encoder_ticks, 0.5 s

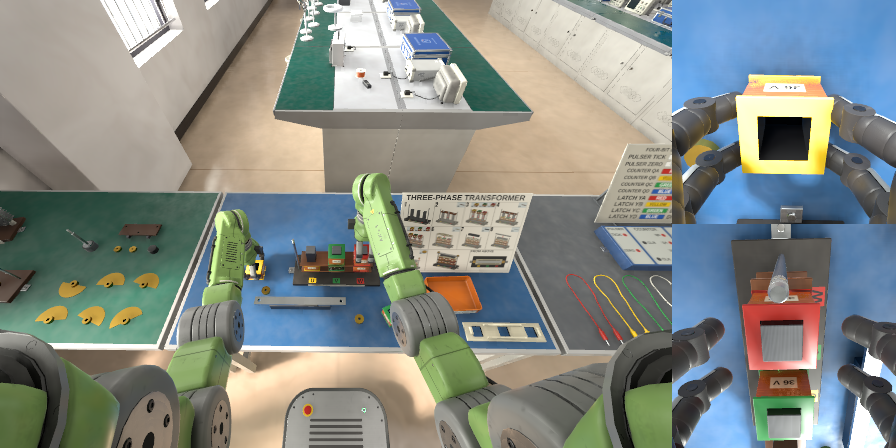R joints -14 3 57 46 130 134 -36, 543 -86 988, 0 0 -100, -100 1 0, 74, tips 19 -45 147, 18 45 147, -18 45 147, -18 -45 146. L joints 11 3 50 33 148 103 -44, 538 289 862, 0 0 -100, 100 -1 0, 45, tips 18 31 146, 18 -31 146, -18 -31 146, -18 31 146. Torso joints 829. Base. Head 0 52. Camera 109 1 1669, 61 0 -79, 0 -100 0
1894,2078,2700,2566,3533,3569,1643,74,19,-45,147,18,45,147,-18,45,147,-18,-45,146,2176,2077,2615,2427,3727,3224,1545,45,18,31,146,18,-31,146,-18,-31,146,-18,31,146,829,0,0,2048,2048,2641

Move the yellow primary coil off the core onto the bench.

1894,2092,2615,2584,3593,3477,1703,55,19,-36,136,18,35,134,-18,36,135,-18,-34,133,2177,2076,2615,2428,3728,3224,1545,57,18,38,146,18,-38,146,-18,-38,146,-18,38,147,829,0,0,2048,2048,2641
